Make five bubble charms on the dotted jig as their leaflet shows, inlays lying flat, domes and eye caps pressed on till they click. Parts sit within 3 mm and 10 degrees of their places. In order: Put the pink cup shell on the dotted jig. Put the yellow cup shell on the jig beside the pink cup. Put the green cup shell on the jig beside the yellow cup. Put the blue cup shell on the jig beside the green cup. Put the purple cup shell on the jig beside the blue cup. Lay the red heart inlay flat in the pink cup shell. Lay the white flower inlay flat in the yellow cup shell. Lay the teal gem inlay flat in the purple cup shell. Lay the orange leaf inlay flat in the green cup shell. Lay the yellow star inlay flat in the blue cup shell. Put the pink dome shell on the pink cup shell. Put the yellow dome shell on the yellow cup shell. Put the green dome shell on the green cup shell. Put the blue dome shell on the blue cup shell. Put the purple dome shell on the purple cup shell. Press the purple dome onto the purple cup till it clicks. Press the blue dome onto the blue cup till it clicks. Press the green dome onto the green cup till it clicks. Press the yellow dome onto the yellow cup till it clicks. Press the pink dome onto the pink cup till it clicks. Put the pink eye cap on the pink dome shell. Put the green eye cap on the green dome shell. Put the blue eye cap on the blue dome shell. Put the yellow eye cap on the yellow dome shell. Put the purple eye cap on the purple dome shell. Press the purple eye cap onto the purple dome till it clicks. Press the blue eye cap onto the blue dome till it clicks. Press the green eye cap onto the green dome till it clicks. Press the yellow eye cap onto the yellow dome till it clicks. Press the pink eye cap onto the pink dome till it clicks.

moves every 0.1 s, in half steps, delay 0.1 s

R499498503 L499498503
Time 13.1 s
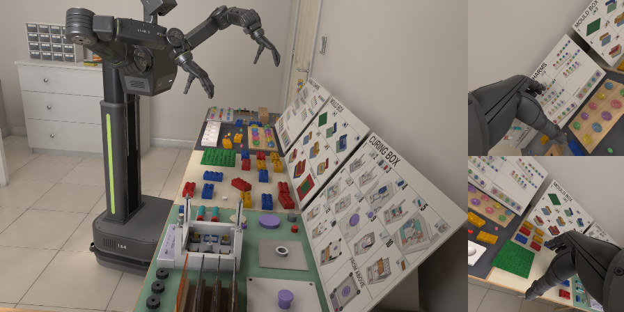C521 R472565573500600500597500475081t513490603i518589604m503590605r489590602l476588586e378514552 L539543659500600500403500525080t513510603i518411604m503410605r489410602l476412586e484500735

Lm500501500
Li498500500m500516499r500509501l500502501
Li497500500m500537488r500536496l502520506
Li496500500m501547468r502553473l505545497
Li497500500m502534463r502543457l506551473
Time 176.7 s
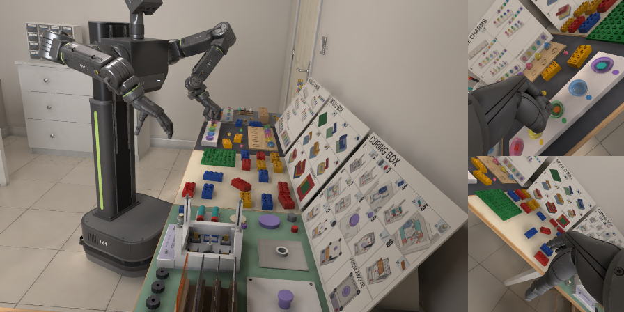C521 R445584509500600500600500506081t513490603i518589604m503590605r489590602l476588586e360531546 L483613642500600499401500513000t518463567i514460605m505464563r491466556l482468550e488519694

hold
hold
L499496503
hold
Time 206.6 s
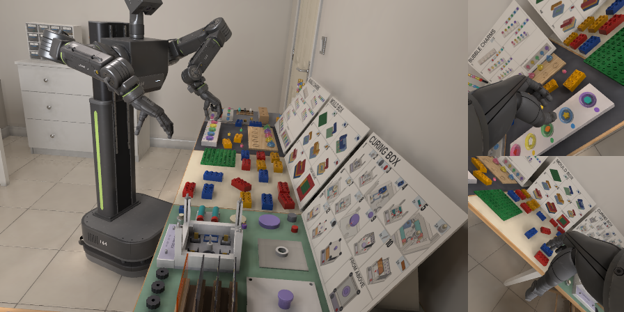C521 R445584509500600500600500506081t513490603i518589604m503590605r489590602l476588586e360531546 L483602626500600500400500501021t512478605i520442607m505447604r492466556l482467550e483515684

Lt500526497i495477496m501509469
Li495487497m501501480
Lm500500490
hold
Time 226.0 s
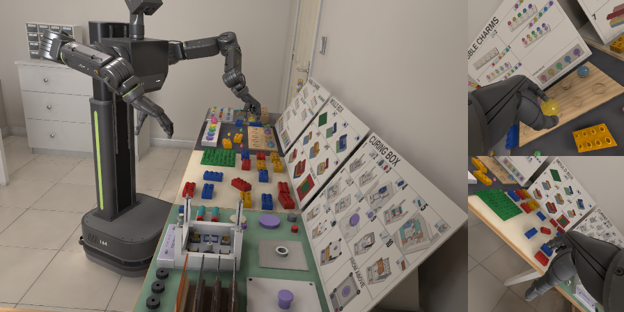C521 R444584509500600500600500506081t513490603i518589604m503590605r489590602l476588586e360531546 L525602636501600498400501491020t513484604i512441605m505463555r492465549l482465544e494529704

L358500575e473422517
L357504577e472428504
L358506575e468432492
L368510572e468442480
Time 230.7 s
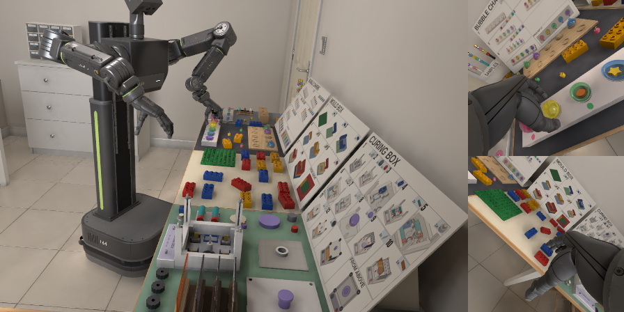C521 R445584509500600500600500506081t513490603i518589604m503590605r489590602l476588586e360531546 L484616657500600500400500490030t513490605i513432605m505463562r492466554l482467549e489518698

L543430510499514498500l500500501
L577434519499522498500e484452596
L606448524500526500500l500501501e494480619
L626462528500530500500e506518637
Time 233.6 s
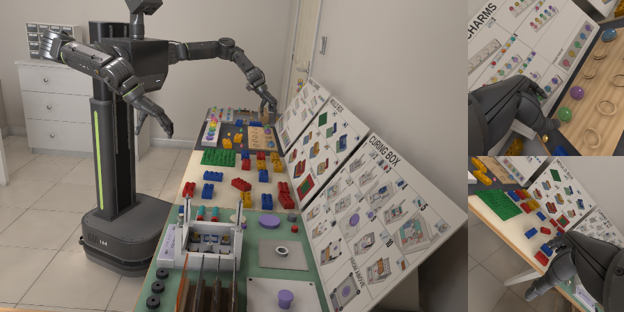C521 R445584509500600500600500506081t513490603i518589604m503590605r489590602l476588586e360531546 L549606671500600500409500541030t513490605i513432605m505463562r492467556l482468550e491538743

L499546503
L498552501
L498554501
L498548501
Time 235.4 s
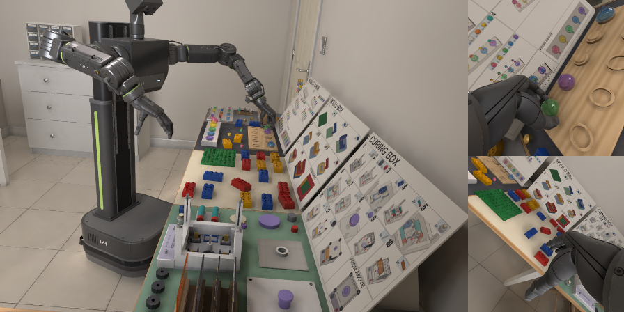C521 R445584509500600500600500506081t513490603i518589604m503590605r489590602l476588586e360531546 L549621671500600499409500542022t513485605i513437605m505463562r492467556l482468550e492545740

Lt500498500i500502500
Lt500493499i501507499m500500498r500499498l500499498
Lm500500497r500500497l501500498
Lt500491498i501509498l501500498
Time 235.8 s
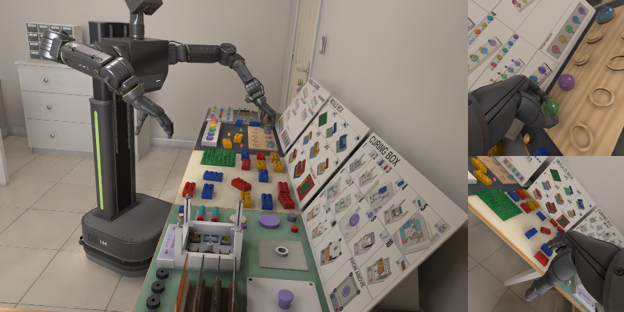C521 R445584509500600500600500506081t513490603i518589604m503590605r489590602l476588586e360531546 L549621671500600499409500542019t513483605i513439606m505463561r492466554l482467549e492545740

Lt501491498m500500497r500500498l501500498
Lr500500498l500500498
Lm500500497r500500498l500500498
Lr500500498l500500498
hold
L498490501m500500498r500499498l500499499
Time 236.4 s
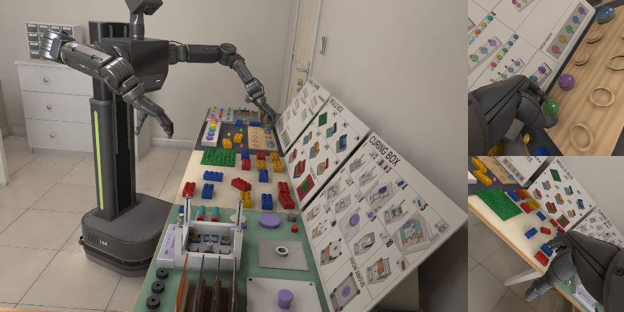C521 R445584509500600500600500506081t513490603i518589604m503590605r489590602l476588586e360531546 L549621671500600499409500542019t513483604i513440605m505463556r492467550l482467546e492545740

L498476501e498484501
L493452500e496470505
L481428496
L457414485r499499499l500499499
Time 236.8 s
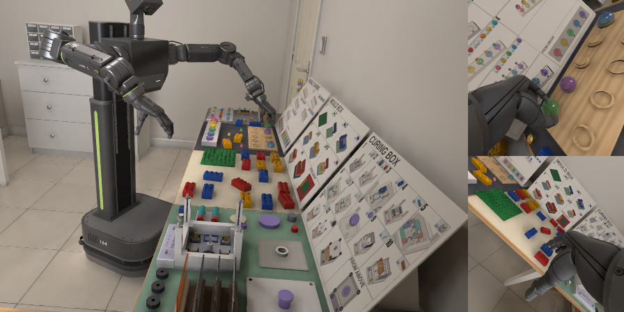C521 R445584509500600500600500506081t513490603i518589604m503590605r489590602l476588586e360531546 L549617670500600499409500542019t513483604i513440605m505463555r492466549l482466545e492544740

L424416471
L395432456
L374450446
L362468442e504480481
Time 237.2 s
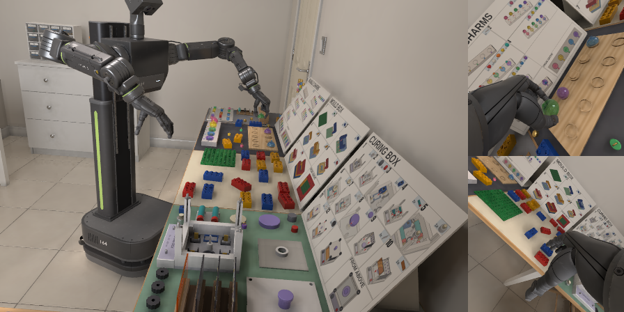C521 R444584509500600500600500506081t513490603i518589604m503590605r489590602l476588586e360531546 L538605666500600499409501542019t513483604i513440605m505463555r491465548l482465544e490538743

L358482440e510482467
L355490439500500500500e514482452
L355496439e518486436
L354500440e520490425
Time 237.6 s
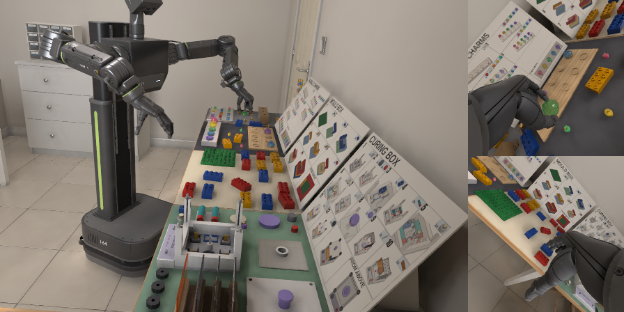C521 R445584509500600500600500506081t513490603i518589604m503590605r489590602l476588586e360531546 L517602656501600499409501541019t513483604i513440605m505463555r491465548l482465544e491535740

L354504440e519480404
L359506441e513462389
L370510446e504446374
L393516457e495444382
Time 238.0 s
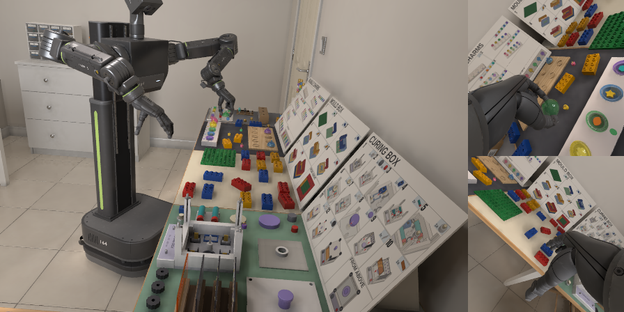C521 R445584509500600500600500506081t513490603i518589604m503590605r489590602l476588586e360531546 L496602647501600499409501541019t513483604i513440605m505463555r491465548l482465544e494532728

L424524471e493462405
L455528486e495484437
L478526495
L490520499
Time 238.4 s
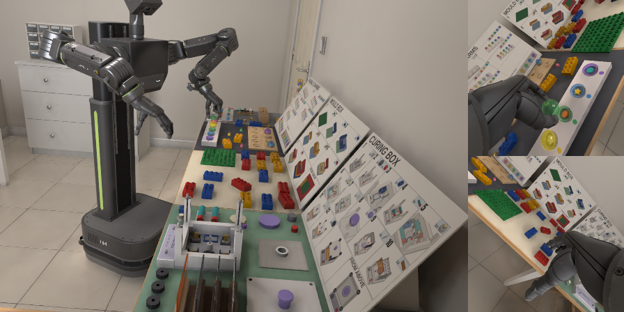C521 R444584509500600500600500506081t513490603i518589604m503590605r489590602l476588586e360531546 L484606642501600499409501541019t513483604i513440605m505463555r491465548l482465544e493525712

hold
hold
hold
L499500503
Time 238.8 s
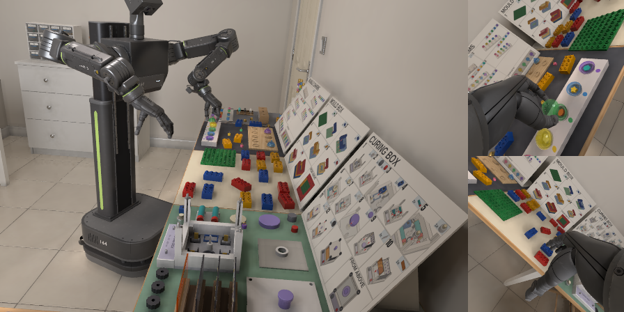C521 R445584509500600500600500506081t513490603i518589604m503590605r489590602l476588586e360531546 L483608642500600500409501541019t513483604i513440605m505463555r491465548l482465544e494526709

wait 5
L501510502
L503520501
L503532501
L501538502
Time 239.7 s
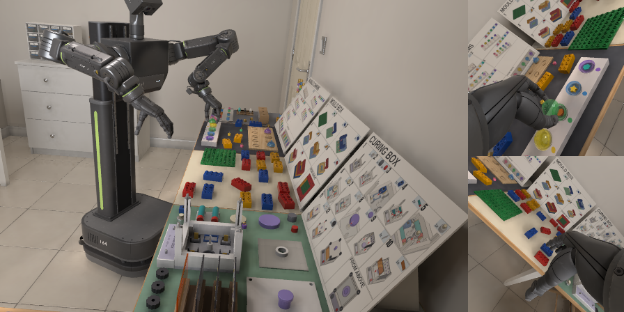C521 R444584509500600500600500506081t513490603i518589604m503590605r489590602l476588586e360531546 L484610642500600500409501542019t513483604i513440605m505463555r491465548l482465544e494527709

L501534502
L499528503
L499520503500500500500
L499514503
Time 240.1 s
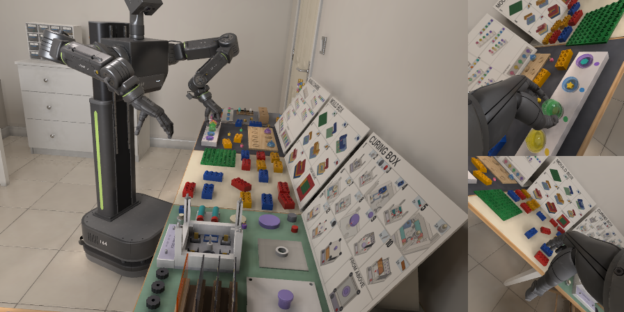C521 R445584509500600500600500506081t513490603i518589604m503590605r489590602l476588586e360531546 L484615641500600500409500542019t513483604i513440605m505463555r491465548l482465544e495531708

L498510501
L498504501
hold
hold
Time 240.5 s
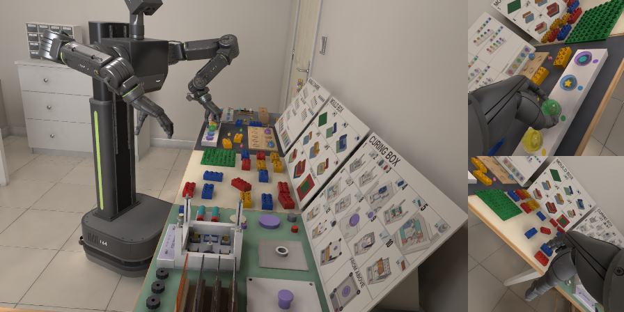C521 R445584509500600500600500506081t513490603i518589604m503590605r489590602l476588586e360531546 L484617641500600500409500542019t513483604i513440605m505463555r491465548l482465544e495533707

hold
Lt501494499i501506499
Lt500498500i500502500
Lt500501500i500499500
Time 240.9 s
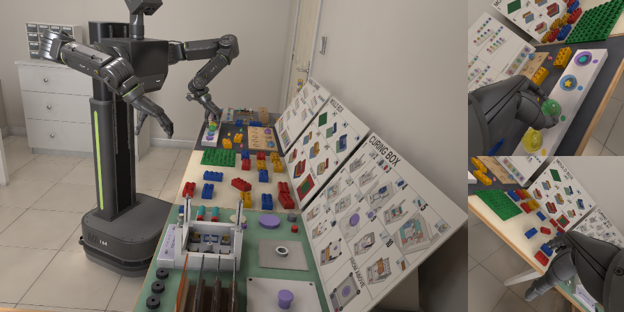C521 R445584509500600500600500506081t513490603i518589604m503590605r489590602l476588586e360531546 L484617641500600500409500542019t513483604i513440605m505463555r491465548l482465544e495533707

Lt500501500i500499500
Lt500502500i500498500
Lt500502500i500498500
Lt500505500i500494500m500500501r500500501l500500501
Lt500505500i500494500m500500504l500501503
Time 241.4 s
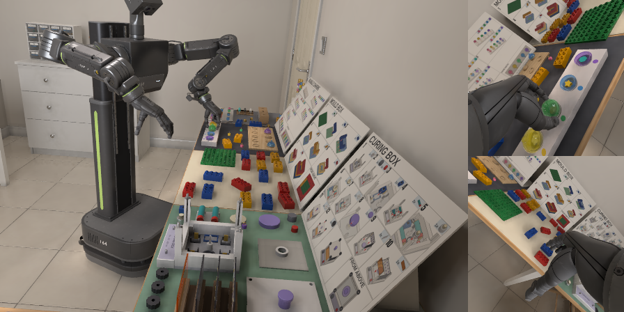C521 R445584509500600500600500506081t513490603i518589604m503590605r489590602l476588586e360531546 L484617641500600500409500542025t513487605i513436605m505463555r491465548l482465544e495533707

Lm500500505r500501505
Lm500500505l501502504
L499498503m500500504r500500503
L499486503r500500502l501501502
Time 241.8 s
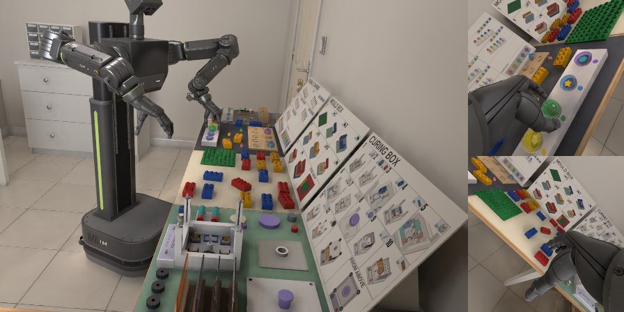C521 R445584509500600500600500506081t513490603i518589604m503590605r489590602l476588586e360531546 L484617641500600500409500542030t513490605i513432605m505463560r491466553l482467548e495533707

L501470502r500500502l500500501e495474508
L514446496l500500501e490458511
L532430486e489448519
L564430470e488454518
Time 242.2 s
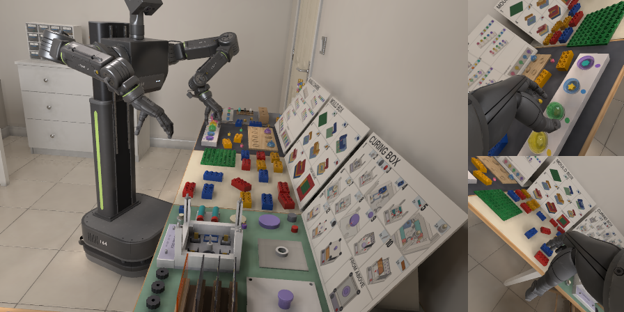C521 R445584509500600500600500506081t513490603i518589604m503590605r489590602l476588586e360531546 L485612641500600500409500542030t513491605i513432605m505463562r491466555l482467550e495530708

L595440455e492468513
L618458443e495486496
L629472438e499500479
L634482434e501512468
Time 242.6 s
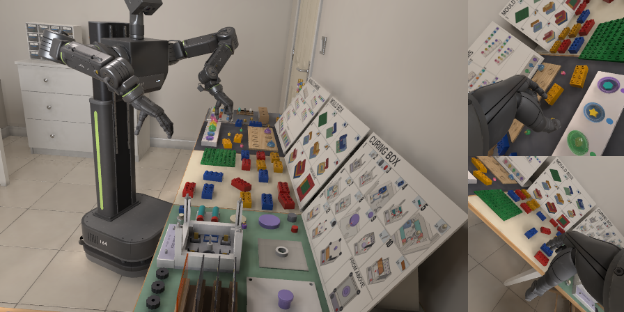C521 R444584509500600500600500506081t513490603i518589604m503590605r489590602l476588586e360531546 L498604634500600500409500542030t513491605i513432605m505463562r491466555l482467550e493524710

L634490434e503524457
L634494434e502530448
L635496436e501538440
L637498435e499548429
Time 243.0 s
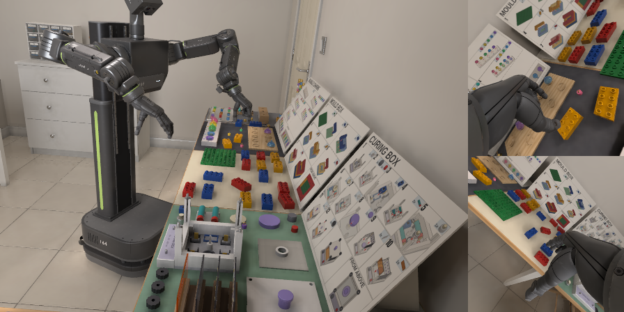C521 R445584509500600500600500506081t513490603i518589604m503590605r489590602l476588586e360531546 L519602624499600501409499542030t513491605i513432605m505463562r491466555l482467550e493526705

L635500436e496560421
L626504440e490564416
L611506447
L585512462
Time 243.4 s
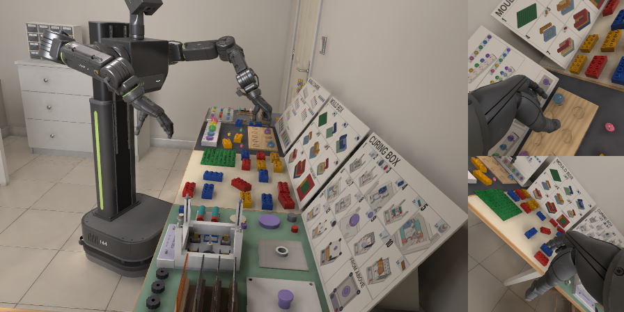C521 R445584509500600500600500506081t513490603i518589604m503590605r489590602l476588586e360531546 L539602614499600501409499542030t513491605i513431605m505463562r491466555l482467550e493534694

L555518474
L528522489
L512522497
hold
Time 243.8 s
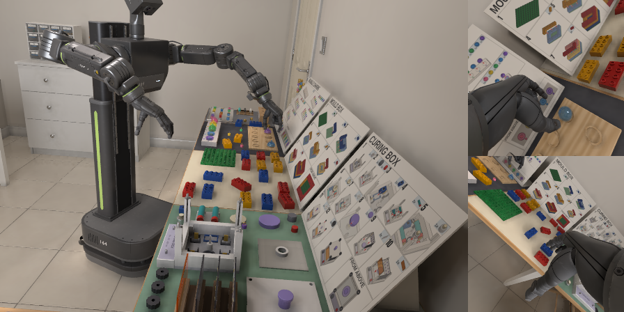C521 R445584509500600500600500506081t513490603i518589604m503590605r489590602l476588586e360531546 L548604609499600500409499542030t513491605i513431605m505463562r491466555l482467550e491542685

L501508502
hold
hold
hold
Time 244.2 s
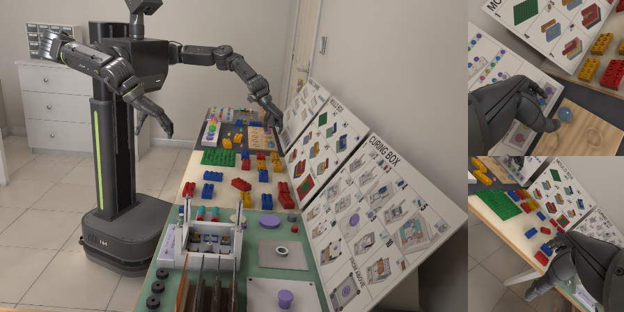C521 R445584509500600500600500506081t513490603i518589604m503590605r489590602l476588586e360531546 L548606609500600500409500542030t513491605i513431605m505463562r491466555l482467550e491544684

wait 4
L498510504
L498522504
L498536504500498500500
L499546503
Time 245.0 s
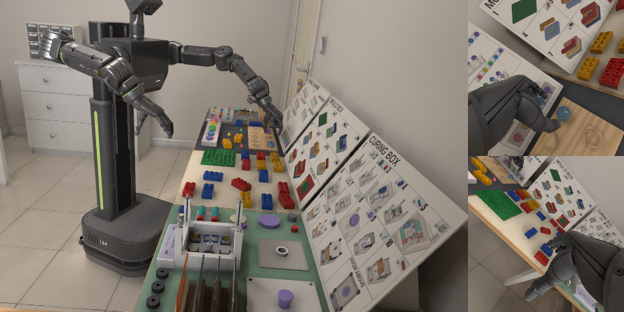C521 R445584509500600500600500506081t513490603i518589604m503590605r489590602l476588586e360531546 L548608609500600500409500542030t513491605i513431605m505463562r491466555l482467550e491544684

L498550501
L498552501
L498544504
L498538504
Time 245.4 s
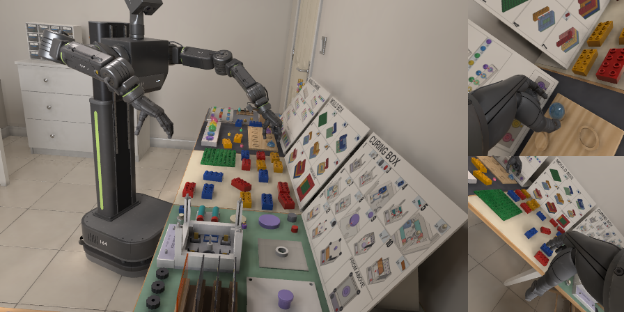C521 R445584509500600500600500506081t513490603i518589604m503590605r489590602l476588586e360531546 L548616609500600500409500541030t513491605i513431605m505463562r491466555l482467550e490549682

L498526504
L498520504
hold
hold
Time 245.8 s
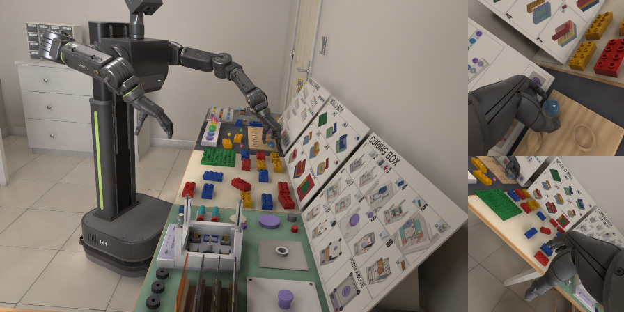C521 R445584509500600500600500506081t513490603i518589604m503590605r489590602l476588586e360531546 L548620609500600500409500541030t513491605i513431605m505463562r491466555l482467550e489553681

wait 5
L497498502
hold
hold
hold
Lt500497500i500503500
Lt500495500i500505500
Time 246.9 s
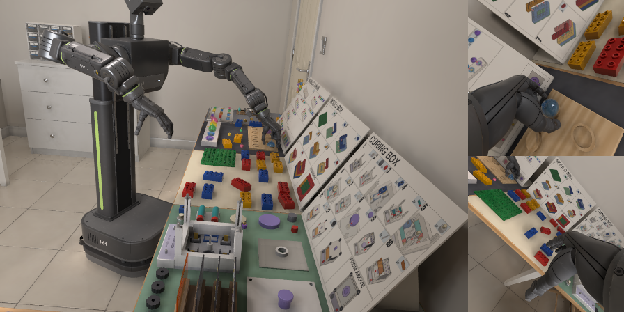C521 R445584509500600500600500506081t513490603i518589604m503590605r489590602l476588586e360531546 L548621609500600500409500541030t513491605i513432605m505463562r491466555l482467550e489553681

Lt500495500i500505500
Lt500495500i500505500
Lt500496500i500505500
Lt500496500i500506500
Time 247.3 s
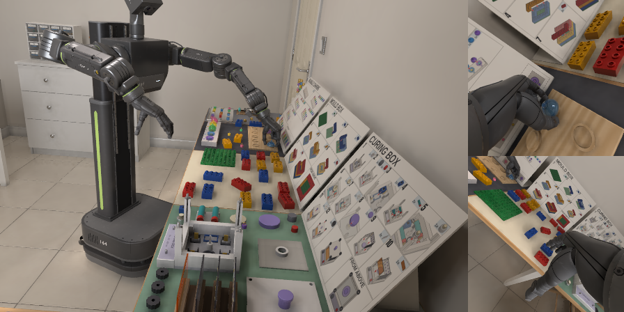C521 R445584509500600500600500506081t513490603i518589604m503590605r489590602l476588586e360531546 L548621609500600500409500541022t513485605i513438605m505463562r491466555l482467550e489553681

Lt500501500i500501500
Lt500496499i501505499
Lt500492498i501508498m500500497r500500498l501500498
hold
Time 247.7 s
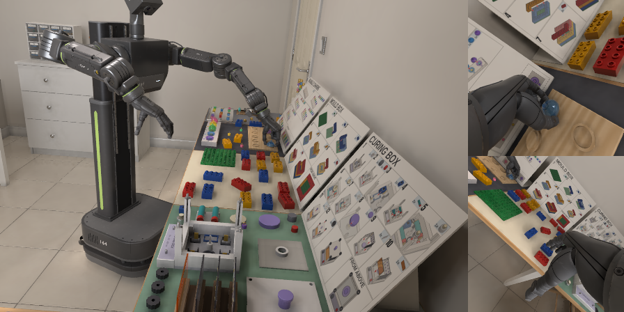C521 R445584509500600500600500506081t513490603i518589604m503590605r489590602l476588586e360531546 L548621609500600500409500541020t513484604i513440605m505463562r491466555l482467550e489553681

Lt501492499r500500498
Lt501492499m500500497r500500498l501500498
Lr500500498
Lm500500497r500500498l500500498
hold
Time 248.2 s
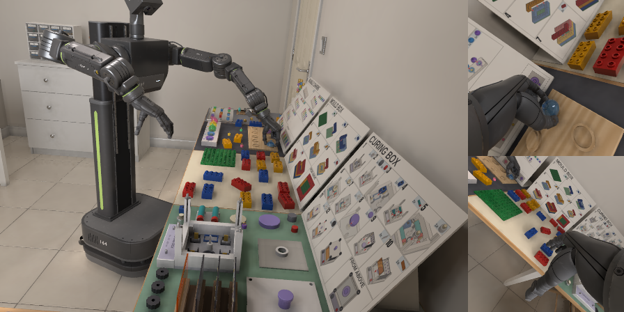C521 R445584509500600500600500506081t513490603i518589604m503590605r489590602l476588586e360531546 L548621609500600500409500541019t513484604i513440605m505463557r491466552l483467547e489553681

L498496504m500500498r500500498l500499498
L498486504
L496468505e504478502
L489442505e505456511
L475420509m500499499r500499499l500499499
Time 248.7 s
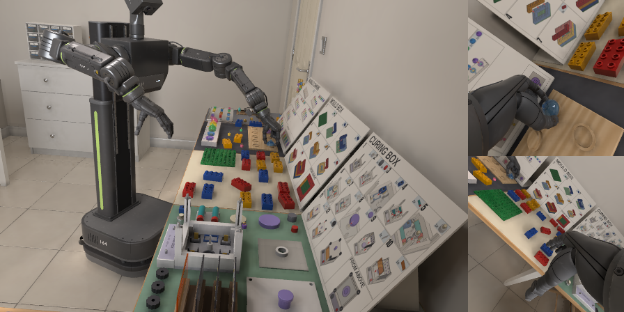C521 R445584509500600500600500506081t513490603i518589604m503590605r489590602l476588586e360531546 L548619609500600500409500541019t513484604i513440605m506463555r492466549l482466545e490552681

L443414518e519430552
L410420527
L383438533
L368454538
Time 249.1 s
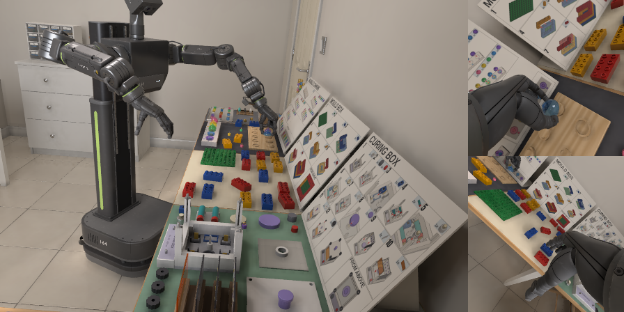C521 R445584509500600500600500506081t513490603i518589604m503590605r489590602l476588586e360531546 L542608611501600500409501541019t513483604i513440605m505462554r492465549l482466544e492541688

L359472539e503442553
L353484541
L353492541
L351498542
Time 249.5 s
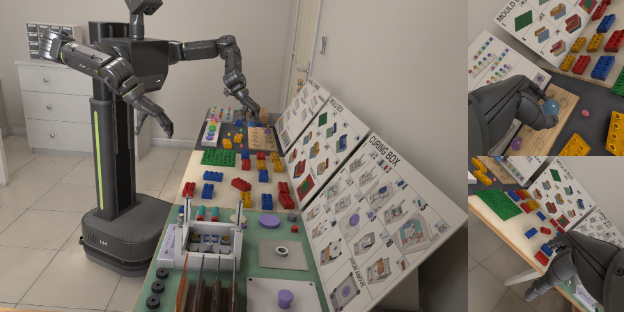C521 R444584509500600500600500506081t513490603i518589604m503590605r489590602l476588586e360531546 L519602616501600499409501541019t513483604i513440605m505462554r492465549l482465544e493530699

L353502541e492466505
L354504540e489468490
L365508538e488472482
L381512534e486472475
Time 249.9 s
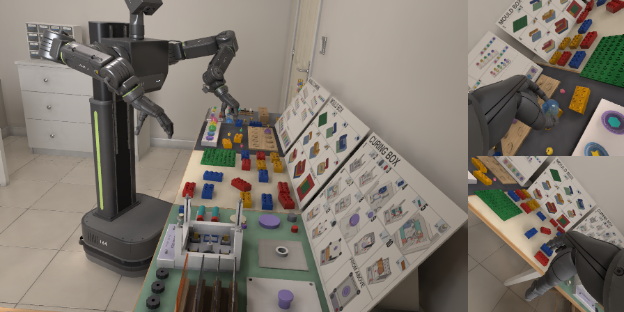C521 R445584509500600500600500506081t513490603i518589604m503590605r489590602l476588586e360531546 L500602621501600499409501541019t513483604i513440605m505462554r492465549l482465544e493527700

L412520526e489486472
L443526518e493498474
L469528511
L485526507
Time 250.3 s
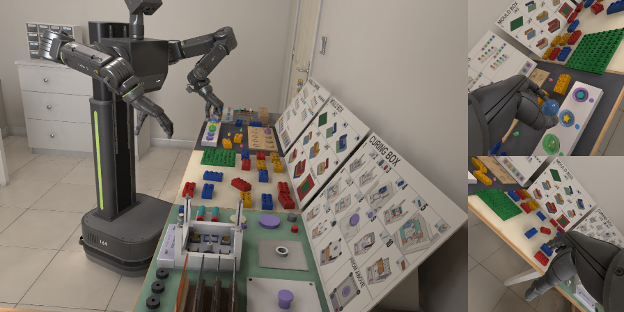C521 R444584509500600500600500506081t513490603i518589604m503590605r489590602l476588586e360531546 L484605626501600500409501541019t513483604i513440605m505462554r492465549l482465544e491524695

L493516504
hold
hold
hold
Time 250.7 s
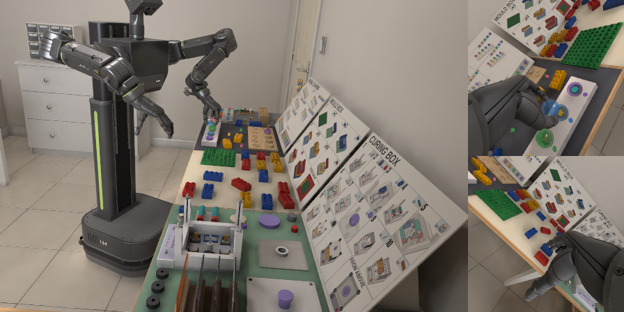C521 R445584509500600500600500506081t513490603i518589604m503590605r489590602l476588586e360531546 L483608626500600500409500541019t513483604i513440605m505462554r492465549l482465544e491526695

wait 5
L501510502
L503522501
L503532501
L503536501
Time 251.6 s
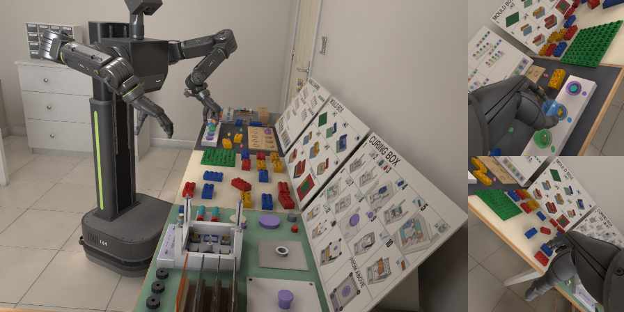C521 R444584509500600500600500506081t513490603i518589604m503590605r489590602l476588586e360531546 L483610626500600500409500541019t513483604i513440605m505462554r492465549l482465544e491527694

L501534502
L499528503
L499520503
L499514503
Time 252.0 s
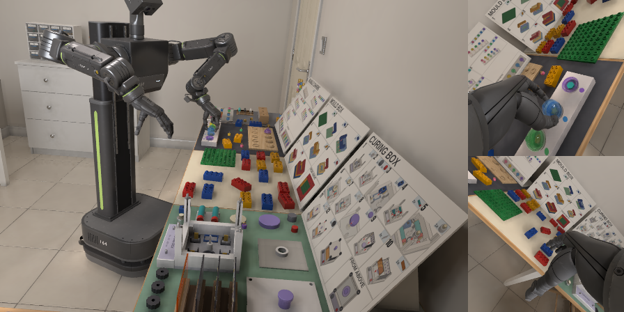C521 R445584509500600500600500506081t513490603i518589604m503590605r489590602l476588586e360531546 L483615626500600500409500541019t513483604i513440605m505462554r492465549l482465544e492530693

hold
hold
hold
hold
hold
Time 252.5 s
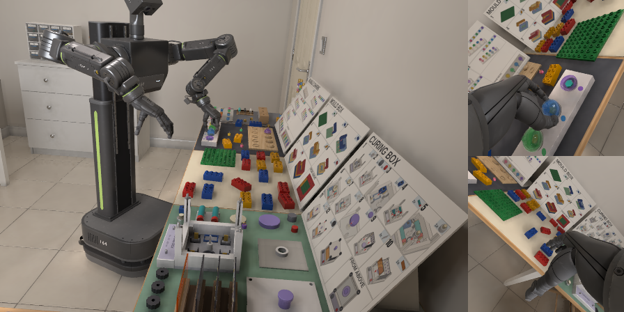C521 R445584509500600500600500506081t513490603i518589604m503590605r489590602l476588586e360531546 L483616626500600500409500541019t513483604i513440605m505462554r492465549l482465544e492532692

Lt501494499i500505499r500499500
Lt500498500i500502500r500499500
Lt500501500i500499500r500501500
Lt500501500r500501500
Lt500502500i500498500
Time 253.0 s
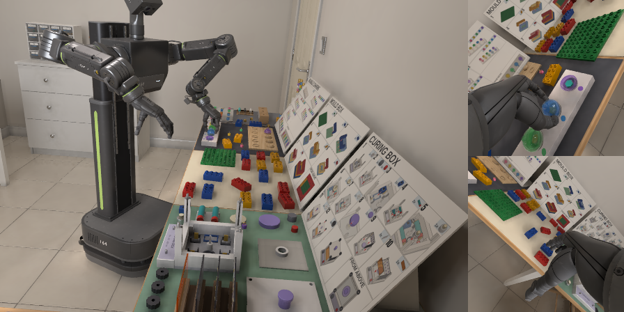C521 R445584509500600500600500506081t513490603i518589604m503590605r489590602l476588586e360531546 L483616626500600500409500541021t513484604i512439605m505462554r492465549l482465544e492532692

Lt500502500i500498500
Lt500505500i500494500m500500501r500500501l500500501
Li500494500m500501504r500500503
Li500495500m500501506l500501505
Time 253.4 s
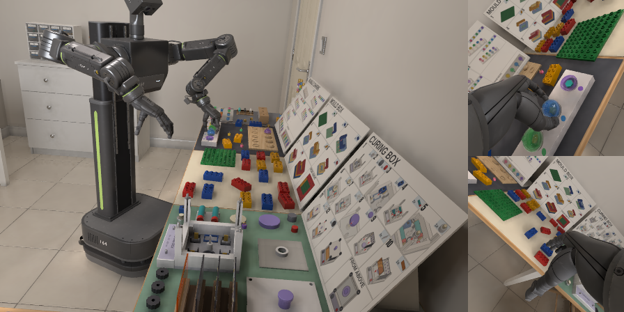C521 R445584509500600500600500506081t513490603i518589604m503590605r489590602l476588586e360531546 L483616626500600500409500541025t513487604i512436605m505462554r492466549l482465544e492532692

Lm500501506
Lm500500504r500500502l500500502
Ll500500501
L499498503m500500501r500500502l500500501
